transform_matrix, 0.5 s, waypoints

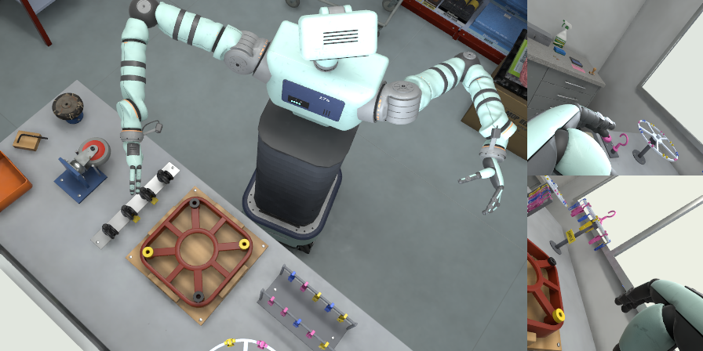R 497 -380 1036, 53 10 -84, 71 49 51, 81, tips 13 -10 103, 18 89 104, 3 90 105. L 218 496 1186, 85 -50 -19, -48 -87 12, 81, tips 13 10 103, 18 -89 104, 3 -89 105. Base. Camera 858 117 2313, -38 -12 -92, -39 92 4
right matrix: -0.463 0.710 0.530 0.497 0.867 0.488 0.103 -0.380 -0.186 0.507 -0.842 1.036; gripper: 0.081; thumb: 0.013 -0.010 0.103; index: 0.018 0.089 0.104; middle: 0.003 0.090 0.105
left matrix: 0.225 -0.483 0.846 0.218 0.013 -0.867 -0.499 0.496 0.974 0.124 -0.189 1.186; gripper: 0.081; thumb: 0.013 0.010 0.103; index: 0.018 -0.089 0.104; middle: 0.003 -0.089 0.105
base: 0.000 0.000 0.000

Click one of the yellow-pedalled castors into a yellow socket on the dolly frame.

right matrix: 0.142 0.954 0.265 0.469 0.876 -0.246 0.415 -0.436 0.461 0.173 -0.870 1.004
left matrix: 0.226 -0.483 0.846 0.218 0.014 -0.867 -0.499 0.496 0.974 0.124 -0.189 1.186
